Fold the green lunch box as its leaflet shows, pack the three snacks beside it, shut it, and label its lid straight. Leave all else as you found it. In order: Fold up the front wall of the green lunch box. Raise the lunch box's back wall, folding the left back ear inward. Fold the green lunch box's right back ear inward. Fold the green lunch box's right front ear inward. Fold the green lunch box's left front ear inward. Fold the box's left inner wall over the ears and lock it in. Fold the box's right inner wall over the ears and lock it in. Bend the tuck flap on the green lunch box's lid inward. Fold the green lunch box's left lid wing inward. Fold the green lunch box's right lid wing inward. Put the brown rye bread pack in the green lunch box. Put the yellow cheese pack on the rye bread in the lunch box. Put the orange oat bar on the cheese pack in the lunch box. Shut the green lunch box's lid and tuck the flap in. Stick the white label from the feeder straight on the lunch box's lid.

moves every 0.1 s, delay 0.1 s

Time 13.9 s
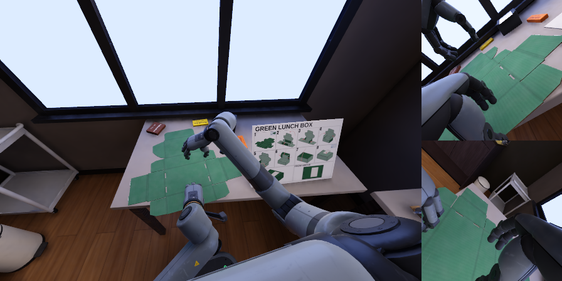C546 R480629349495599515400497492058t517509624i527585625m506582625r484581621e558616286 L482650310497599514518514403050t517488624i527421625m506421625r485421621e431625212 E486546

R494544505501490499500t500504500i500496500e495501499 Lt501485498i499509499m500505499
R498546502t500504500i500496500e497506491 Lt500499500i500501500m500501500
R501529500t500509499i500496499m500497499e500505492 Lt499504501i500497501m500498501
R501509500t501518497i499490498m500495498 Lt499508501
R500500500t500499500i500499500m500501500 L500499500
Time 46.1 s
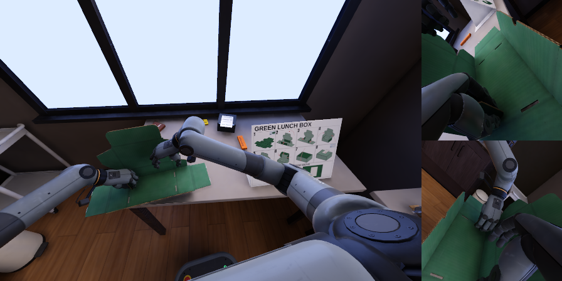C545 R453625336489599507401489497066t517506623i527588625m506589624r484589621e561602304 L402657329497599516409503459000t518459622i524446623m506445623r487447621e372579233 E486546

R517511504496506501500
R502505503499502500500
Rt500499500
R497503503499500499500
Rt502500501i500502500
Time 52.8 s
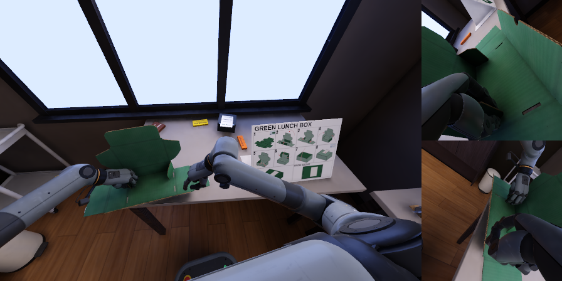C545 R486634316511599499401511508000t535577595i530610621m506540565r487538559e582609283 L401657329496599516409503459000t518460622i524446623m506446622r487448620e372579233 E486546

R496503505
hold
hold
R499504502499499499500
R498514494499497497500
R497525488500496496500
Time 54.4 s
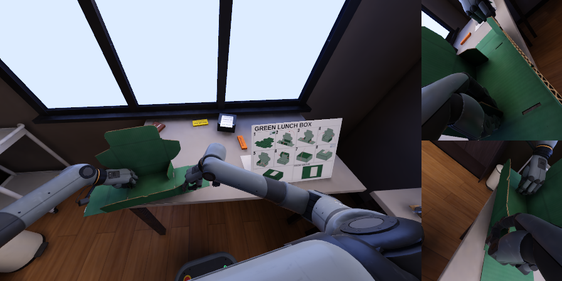C545 R481652326515599500401515500000t535577595i529610621m506540565r487538559e575610289 L401657329496599516409503459000t518460622i524446623m506446622r487448620e372579233 E486546

R464491508499497500500i500501499
R462491498500496500500i500502499
R466494486500496500500
R472499478500496500500i500504499
R480505477
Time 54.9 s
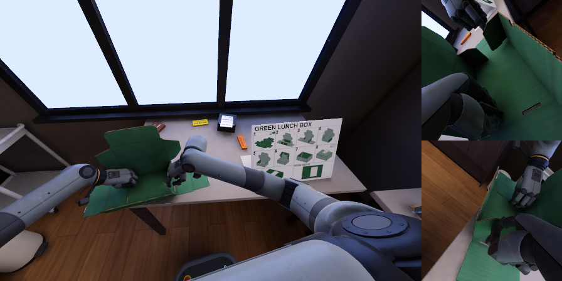C545 R463646326515599500401515494000t535577595i529608621m506540565r487538559e560609297 L401657329496599516409503459000t518460622i524446623m506446622r487448620e372579233 E486546

R488509482i500503499
R494508491
R498502499i500501499
R505490509499502500500
R511478516499504500500
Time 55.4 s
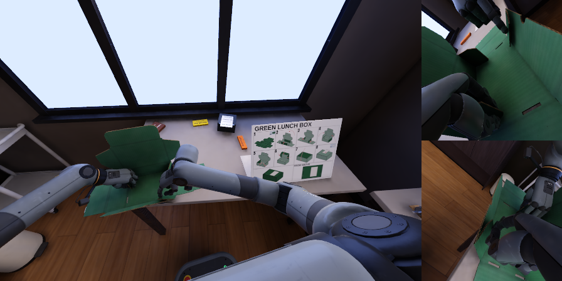C545 R458648318515599501401515492000t535577595i530611620m506540565r487538559e557611296 L401657329496599516409503459000t518460622i524446623m506446622r487448620e372579233 E486546

R514474516500505502500
R513477512500505504500i500499500
R504488509500501509500i500499501
R493500508500495514500i500499501e509507487
R488507509501493516500
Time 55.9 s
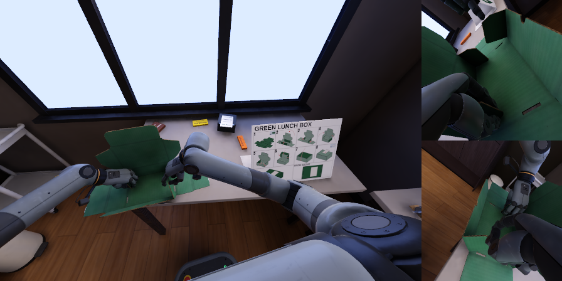C545 R464636323506600501400506499000t535577595i530611620m506540565r487538559e563610295 L401657329496599516409503459000t518460622i524446623m506446622r487448620e372579233 E486546

R486509509501493516500
R486509508501493516500
R486509508501492517500
R487509508501492517500
R487510508501493517500
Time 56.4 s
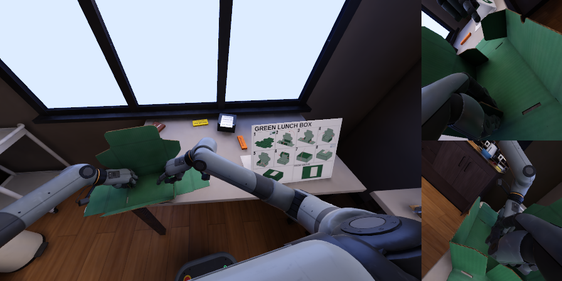C545 R456639326475597502404475485000t535577595i530610621m506540565r487538559e566613289 L401657329496599516409503459000t518460622i524446623m506446622r487448620e372579233 E486546

R486509509501493517500
R486509508501493515500
R491506506500496509500
R496504504500498503500
hold
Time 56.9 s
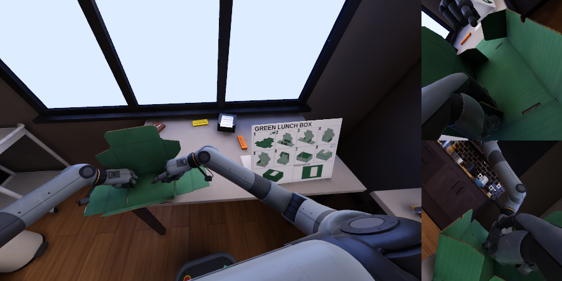C545 R450642329449586500417451473000t535577595i530610621m506540565r487538559e564615287 L401657329496599516409503459000t518460622i524446623m506446622r487448620e372579233 E486546

hold
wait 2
R498502502
R499503502
hold
hold
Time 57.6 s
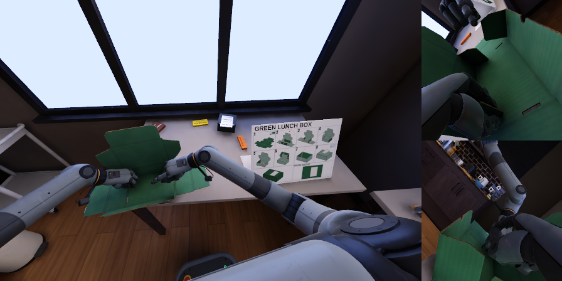C545 R450642328449586500417451473000t535577595i530610621m506540565r487538559e564615287 L401657329496599516409503459000t518460622i524446623m506446622r487448620e372579233 E486546

hold
Rt502501500i500502499m500500501
Rt510504499i501511494m500497515r500498507
Rt518512494i502518490m500521551r500505537
Rt520519487i503526481m500575557r497548560
Rt514521481m500611522r492596539
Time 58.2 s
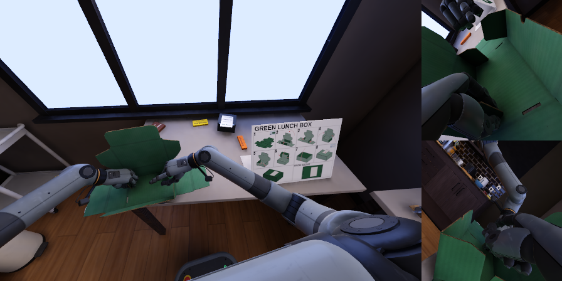C545 R450642328449586500417451473000t550584593i531624613m506544599r488535582e564615287 L401657329496599516409503459000t518460622i524446623m506446622r487448620e372579233 E486546

Rt505515485m500589492r491597506
Ri501506493r494560482
Rt497503497m500511491
Rt499501499i500503497m500508492r499509492
R499510500502500500500r499507493
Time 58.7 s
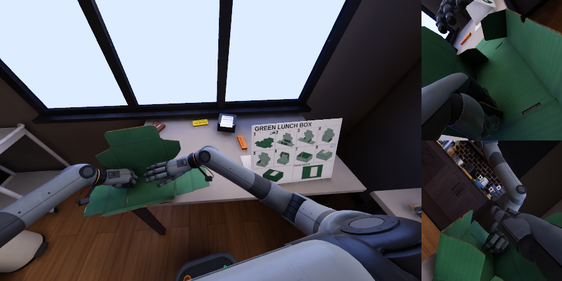C545 R450642328449586500417451473026t558602575i533642597m506648607r479638603e564615287 L401657329496599516409503459000t518460622i524446623m506446622r487448620e372579233 E486546

R502525494506501502500t500501499
R502531494506501502500r500501498
R500526499r500499500
R498519505498500500500r500499500
R497514506495500499500t501500500r500503496
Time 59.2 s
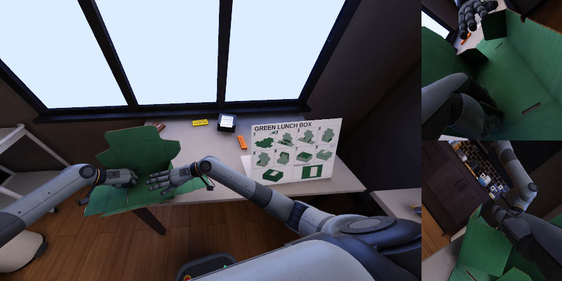C545 R451653326447585506418451470028t559603574i533643597m506653601r479641602e565617282 L401657329496599516409503459000t518460622i524446623m506446622r487448620e372579234 E486546

R497511507493500498500t500499500
R497512508490500497500t501500500
R497513510488500496500t499500500i500501499
R496512511488500496500t497501500
R496512511489500497500t498501500i500501499
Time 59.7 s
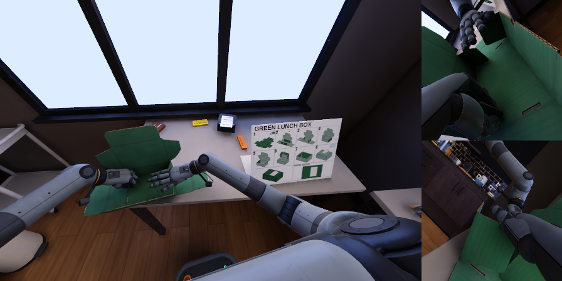C545 R450657329450586491416450478029t560602574i533643596m506653601r478641601e561616286 L401657329496599516409503459000t518460622i524446623m506446622r487448620e372579234 E486546

R496512510490500497500
R497511510490500497500i500499501
R497509510490499497500t500499500i500500499r500499500
R497507508492500498500r500503496
R497505505i500499500
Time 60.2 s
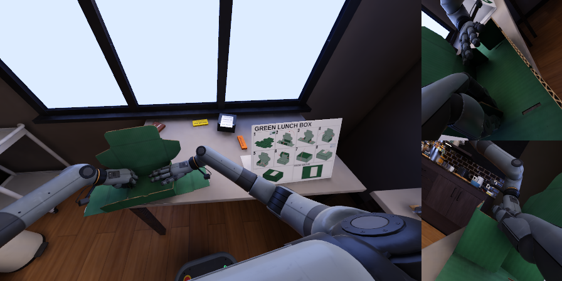C545 R449660333455586475414451487028t557604574i533643596m506653601r479640603e553614292 L401657329496599516409503459000t518460622i524446623m506446622r487448620e372579233 E486546

R498504503t502499500i500499501
Rt504498500
hold
Rt504498500
Rt499501501
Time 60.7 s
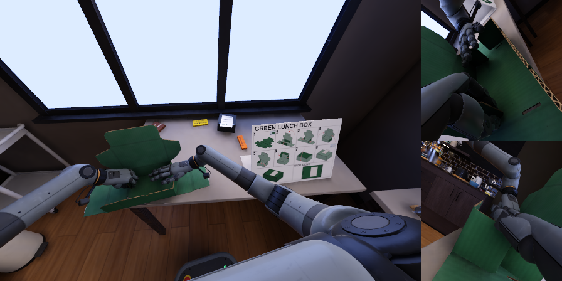C545 R449660333455585474414451489029t559602573i533642596m506653601r478641601e552613293 L401657329496599516409503459000t518460622i524446623m506446622r487448620e372579233 E486546

R499505502t496502501
R499508502
R498510502t498501500
R498512502
R499512501r500503495
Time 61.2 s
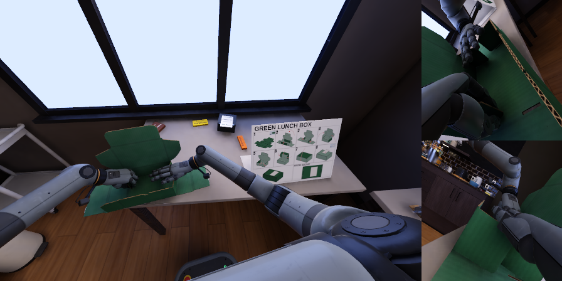C545 R449661333454585474414450489028t557604574i533642596m506653601r478642600e552613293 L401657329496599516409503459000t518460622i524446623m506446622r487448620e372579234 E486546

R499512501
Rr500503495
Rt500499500r500503495
Rr500503495
R499513502t501500500r500502495
R501515502t500500501r500499499
R502516502r500501496
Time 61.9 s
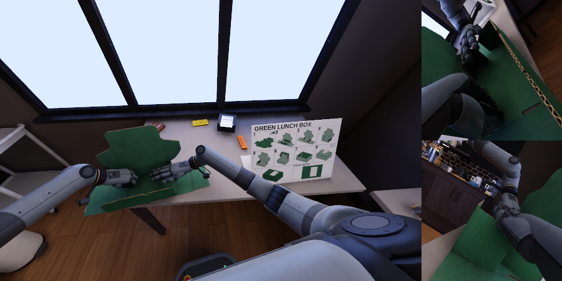C545 R449661334455585474414450489027t556604574i533642596m506653601r478645597e551613293 L401657329496599516409503459000t518460622i524446623m506446622r487448620e372579234 E486546

R502517502500500499500t501499501r500501498
R501518503r500499502
hold
Rr500498503 L499521499498501500500
Rt499500501r500501500
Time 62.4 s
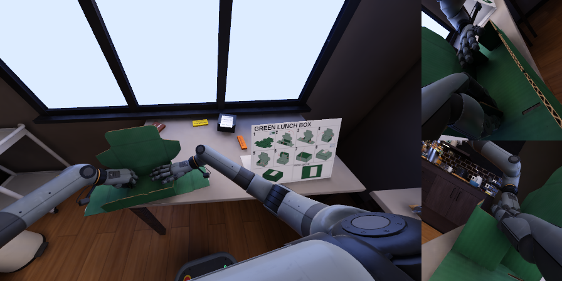C545 R449661334455585473414451489028t559603574i533642596m506653601r478643597e551613294 L401657330496599516409503459000t518460622i524446623m506446622r487448620e372579234 E486546

Rr500500501
Rt498500501r500500501 L498506503499500500500t502484494i499508497m500502499r500502499
R501519502t498500501r500501500 L499512501t500497499i500502500m500501500r500501500
Rt497500501 L501516501499500500500t500501500i500500499m500499500r500499500
Rt497501501r500499501 L501514500t500501500i500498500r500498500
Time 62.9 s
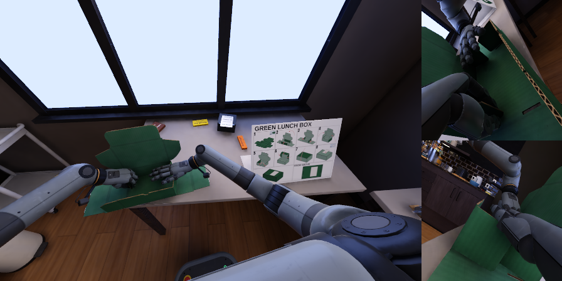C545 R449661334455585473414451489028t560603574i533642596m506653601r478644597e552613294 L402657329496599516409503459000t518460623i524446623m506446623r487448621e372579233 E486546

R502518501t498500501r500500499 L502512501t500499500i500499500m500499500r500499500
Rt498500501r500497503 L502509502498501499500t501500500i500499501m500499500r500499500
Rr500502497 L502507502t501505500i501494501m500495500r500495500
L502504503t501509500i501488501m500492501r499491500
Rt497501501r500504494 L502498503t501507500m500494501r499491500
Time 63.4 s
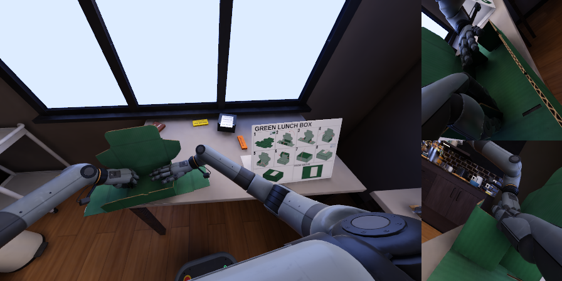C545 R449661334455585474414451488028t557603574i533642596m506653601r478641601e552613293 L402657329496599515409502459002t517464623i524445623m506444623r487446621e372579234 E486546

Rt499500501r500503494 L501486503t500510501i501486502m500493501r499491500
Rt498500501 L500474503t500505501i501494501m500495501r499494500
Rr500499499 L499469502t499502501i500499501
Rr500500498 L496467499497499499500t500503500i500499500m500494500r500494500
Rt497501501 L491465490494498498500t500504500i500497500m500494500r499494500
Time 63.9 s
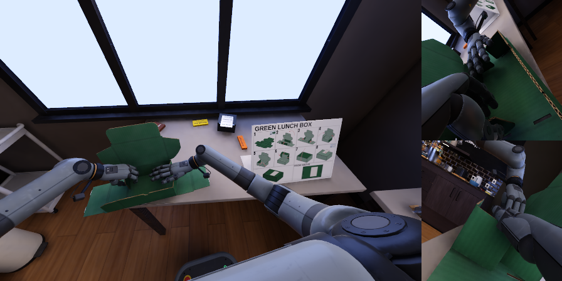C545 R449661334455585474414451489028t558603574i533642596m506653601r478645595e552613293 L403647329496599515409502460025t517474624i526431625m506434624r486434620e370574232 E486546

L487464481492498497500i500498500m500496500r500496500e493469488
Rt497501501 L484466474489497497500t500508500i501493500m500493500r499493500
Rt496501501 L485473477490497497500t500508500i501493500m500493500r499493500
Rr500500501 L492488489494499498500
hold
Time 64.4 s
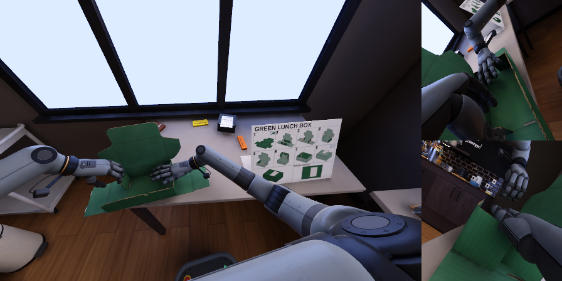C545 R449662334455585474414451489028t560603574i533642596m506653601r478645594e552613293 L397628317499600500411500455041t517482624i526424625m506425624r485424621e367559225 E486546

Rt497500501r500500502
hold
Rt496501501r500499502 L498502503
Rt496501501
Rr500499502 L498503504
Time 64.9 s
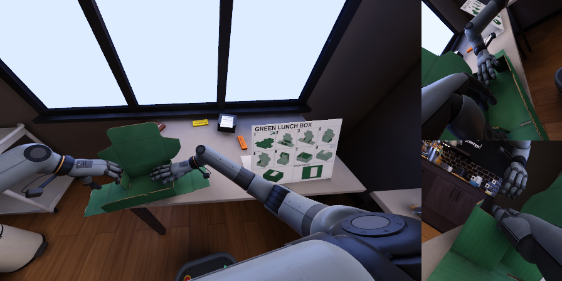C545 R449662334455585474414451488028t558603574i533642596m506653601r478645595e552613293 L397627316500600498410499456046t517485623i526422625m506422624r485422621e367558225 E486546

Rt496501501r500499502 L497504505
Rr500499502
Rr500498503
L499502503
Rr500499502
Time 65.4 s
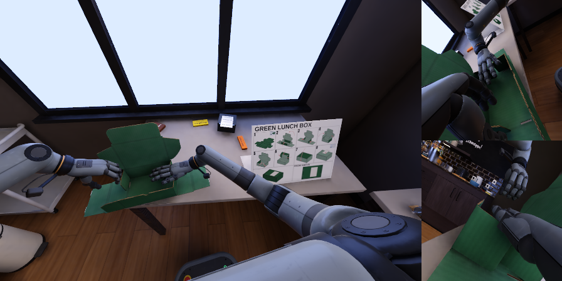C545 R449661334455585474414451488028t558603574i533642596m506653601r478645596e552613293 L396628317500600499410499456046t517485623i526422625m506422624r485422621e367559225 E486546

Rr500500501
Rt497500501r500499501 Li500499500
Lt516492501i501490500m500495501r500499501
Rr501500500 Lt541473494i503468495m500480503r499490501
Rt498501501 Lt552451479i505450483m500456498r497469499
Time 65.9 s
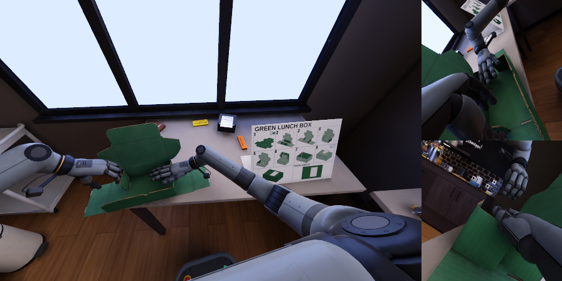C545 R449661334455585474414451488028t556604574i533642596m506653601r478644597e552613293 L396628317500600499410499456047t520484624i527419625m506421625r485421621e367559225 E486546

Rt499500501 Lt538436462i505452476m500441485r495452489
Lt501434455i503470481m500452480r495452481
Lt488457469
Rt499500501 Li501492492m500490491
Rr500499500 Lt493497500i500499499m500502501r499494494
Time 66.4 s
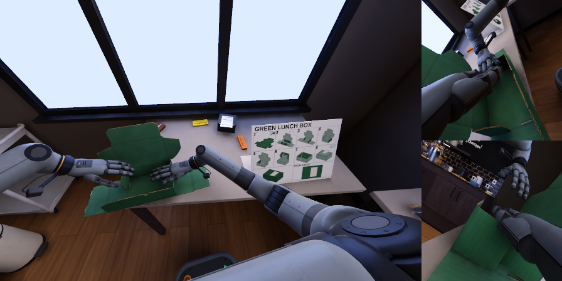C545 R449661334455585474414451488028t557603574i533642596m506653601r478645597e552613293 L396628317500600499410499456028t567403577i533362602m506355610r479365606e367559225 E486546

Rt499500500 Lt495507510i499508507m500547519r502521512
Rr500499501 Lt489514516i497523518m500595500r507575511
Rr500498502 Lt481519516i497527519m500596460r508599475
Rt498501501r500499501 L499502503t479516510m500560443r506574447
Rt499500501r500498502 Lt486509504i499511505r501529446
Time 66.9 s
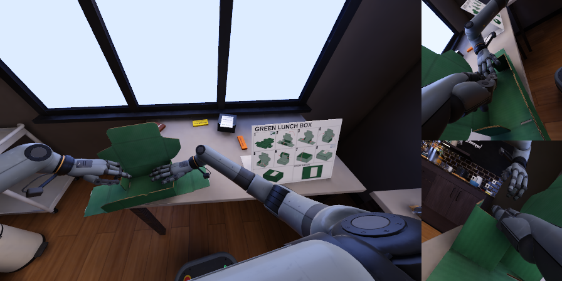C546 R449662334455585474414451488028t557603574i533642596m506653601r478644597e552613293 L396628317500600498410499456000t551411590i531379615m506443610r486433614e367559225 E486546

Rr500500501 Lt494506502i500504502m500502486
Rt498500501 Lt497503502m500500493r500500491
Lt498502501m500499495
Rt498500501 L497502500t499501501
Rt498500501r500499501 L486504486499497502500t500500499
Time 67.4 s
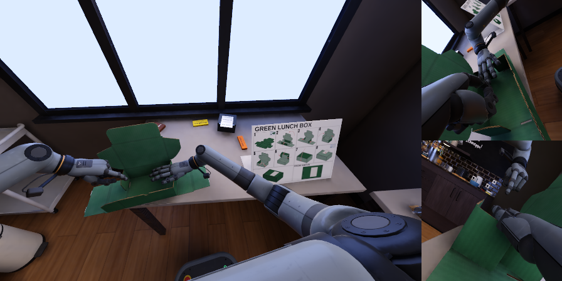C545 R449661334455585474414451488028t557603574i533642596m506653601r478644597e552613293 L396628317500600499410499456000t536423595i530389621m506460566r487462560e367559225 E486546

Rt497501501 L474507470498494504500t500500499
L468508462498493504500
Rt498500501 L469508462498493504500
R502517501 L474512465497496505500
Rt498500501 L481518470497499505500
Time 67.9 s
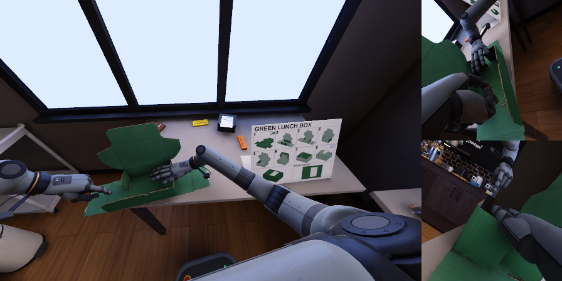C545 R449662334455585474414451488028t558603574i533642596m506653601r478644597e552613293 L384630301494600496416493447000t535423594i530390621m506460565r487463560e369542214 E486546

L490526480497502503500
Rt498500501 L497533491497504502500
Rt498500501r500499500 L498535501498504501500
L497532509e495534504
Rt498500500 L495521520500501500500e496533509
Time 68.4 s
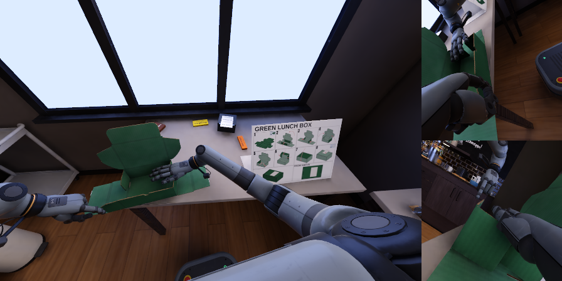C545 R449661334455585474414451488028t557603574i533642596m506653601r478644597e552613293 L379644290488599493415486450000t535423594i530390621m506460565r487463560e369544212 E486546

L495510528e498530512
Rt497501500r500501499 L497505532e499529515
Rt500500501 L502504534e500527518
Rr500501499 L510503534500501500500i500499499e501523520
Rt498500501r500501500 L519500532500502500500e501517521
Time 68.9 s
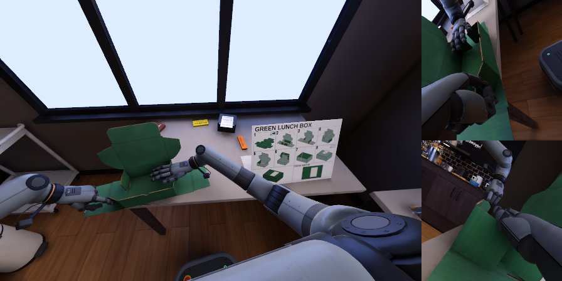C545 R449662334455586474414451488027t556604574i533642596m506653601r478644596e552613293 L378650304488599493414486451000t535423594i529390621m506460565r487463560e368561220 E486546

L527496525500503500500i500499499
L534493516500504500500i500498499
Rt496501501r501497504 L537491505500504500500
Rt496501501 L533493494500504500500i500496498
L526497487i500497499
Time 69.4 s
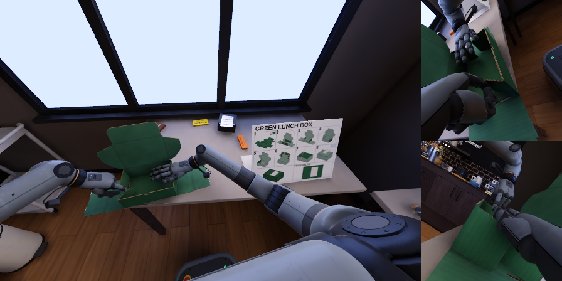C546 R449661334455585474414451488027t555604574i533642596m506653601r478646595e552613293 L393646313487599494411486457000t535423594i529391621m506460565r487463560e368566226 E486546

L518501485
L509502491
L501501500
L490495510499499499500
Rt501499500 L480488517499497500500
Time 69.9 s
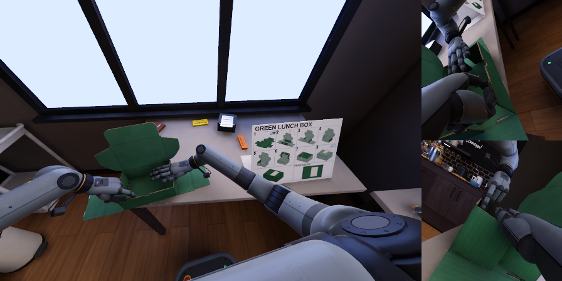C546 R449661334455585474414451488026t551605574i533642596m506653601r478644597e552613293 L402645307488599494410486458000t535423594i530389620m506460565r487463560e368562223 E486546

L476482516500494500500
Rr500499501 L475479510500492499500i500501500
L475484502501489498500i500501501
Rt503500500 L475492497502486496500i500501501
L476498495502485494500
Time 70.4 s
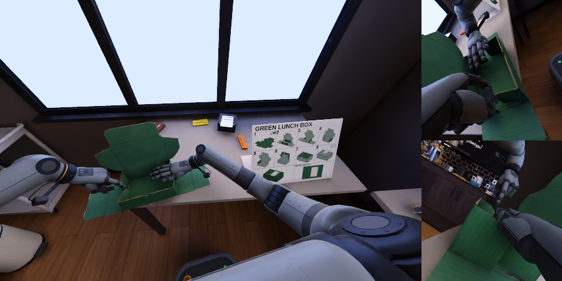C546 R449661334455585474414451488026t549605574i533642596m506653601r478644597e552613293 L390635312490599493416488447000t535423594i530389620m506460565r487463560e367557222 E486546

Rt502500500 L478501494502485494500i500501500
R502517499t502499500 L478503494502485494500
Rt503498500 L478504494503485494500
Rt503498501r501498502 L477505493503485494500
Rt505498501 L474506491502485494500
